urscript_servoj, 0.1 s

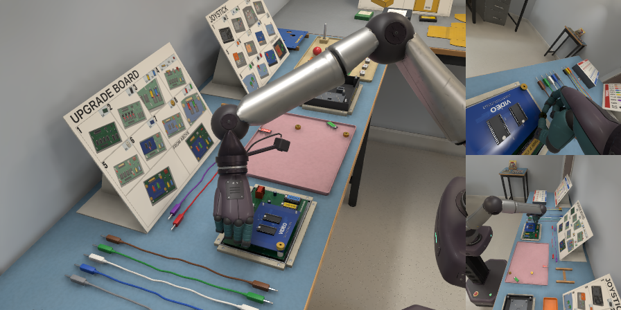R joints 8 51 44 75 5 65 -94, 524 259 31, 0 0 -100, -43 90 0, 3, tips 18 33 106, 19 59 108, 7 44 70, -10 40 62, -21 39 56. Torso joints 597. Base. Camera 275 859 693, 33 -75 -57, -92 -39 -3
servoj([0.1384, 0.8899, 0.7606, 1.3079, 0.0864, 1.1318, -1.6455])
rq_move(246)
set_thumb([0.018, 0.033, 0.106])
set_index([0.019, 0.059, 0.108])
set_middle([0.007, 0.044, 0.070])
set_ring([-0.010, 0.040, 0.062])
set_little([-0.021, 0.039, 0.056])
set_torso([0.597])
set_base([0.000, 0.000, 0.0000])

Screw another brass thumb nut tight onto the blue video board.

servoj([0.1578, 0.8551, 0.7508, 1.3687, 0.1181, 1.0416, -1.5793])
rq_move(255)
set_thumb([0.018, 0.037, 0.104])
set_index([0.020, 0.052, 0.104])
set_middle([0.007, 0.044, 0.067])
set_ring([-0.010, 0.040, 0.059])
set_little([-0.021, 0.039, 0.054])
set_base([0.000, 0.000, 0.0001])
